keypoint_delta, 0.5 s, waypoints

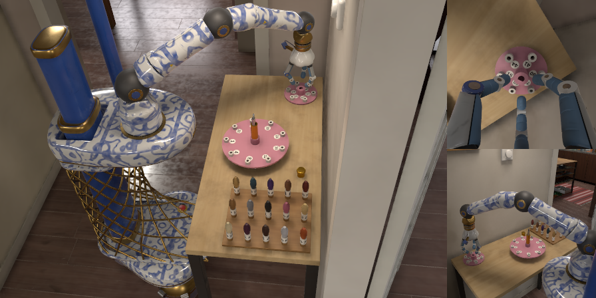R 194 1181 1447, 0 100 0, 98 0 18, 44, tips 0 -30 147, 26 15 147, -26 15 147. Base. Camera 2070, -6 73 68, 100 9 0

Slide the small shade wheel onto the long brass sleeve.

R501526498505501501496500499t500500500i500500500m500500500 B500500500
